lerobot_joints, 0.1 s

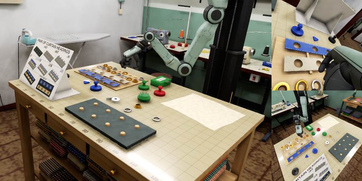R joints 29 15 119 7 -97 -8, 564 -222 84, 0 0 -100, 95 -31 0, 30, tips 22 22 129, 22 89 130, 8 53 89, -13 48 79. Torso joints 652. Base. Camera 1356 1239 595, -47 -80 -37, -87 48 7
{"j1.pos": 29.4, "j2.pos": 15.0, "j3.pos": 119.1, "j4.pos": 6.9, "j5.pos": -97.5, "j6.pos": -8.0, "grip.pos": 26, "thumb_x.pos": 21.6, "thumb_y.pos": 22.4, "thumb_z.pos": 128.6, "index_x.pos": 21.9, "index_y.pos": 89.4, "index_z.pos": 129.8, "middle_x.pos": 8.0, "middle_y.pos": 52.7, "middle_z.pos": 89.3, "ring_x.pos": -13.3, "ring_y.pos": 48.1, "ring_z.pos": 79.5, "t1.pos": 651.9, "forward.pos": 0.0, "left.pos": 0.0, "turn_left.pos": 0.0}

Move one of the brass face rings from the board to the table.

{"j1.pos": 36.0, "j2.pos": 17.1, "j3.pos": 115.4, "j4.pos": 10.8, "j5.pos": -97.1, "j6.pos": -13.5, "grip.pos": 26, "thumb_x.pos": 21.5, "thumb_y.pos": 22.5, "thumb_z.pos": 128.6, "index_x.pos": 21.6, "index_y.pos": 89.4, "index_z.pos": 129.8, "middle_x.pos": 8.0, "middle_y.pos": 52.7, "middle_z.pos": 89.4, "ring_x.pos": -13.4, "ring_y.pos": 48.1, "ring_z.pos": 79.6, "t1.pos": 651.8, "forward.pos": 0.2, "left.pos": 0.0, "turn_left.pos": 0.0}
